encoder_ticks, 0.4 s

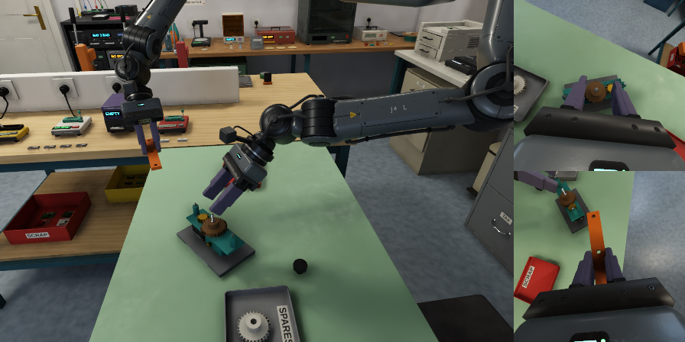R joints 81 37 -126 63 -13 34 -117, 620 -225 1017, 19 62 -76, 96 -29 0, 23. L joints 33 21 -64 83 -5 -48 -122, 596 27 990, 69 -21 -70, -30 -95 0, 46. Torso joints 634. Base. Camera 854 489 1401, -53 -65 -54, -77 63 -1
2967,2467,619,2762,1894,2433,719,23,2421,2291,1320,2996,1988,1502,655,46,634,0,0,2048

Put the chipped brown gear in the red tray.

2967,2467,619,2763,1895,2433,719,0,2427,2271,1300,2935,2011,1542,649,46,634,0,0,2048
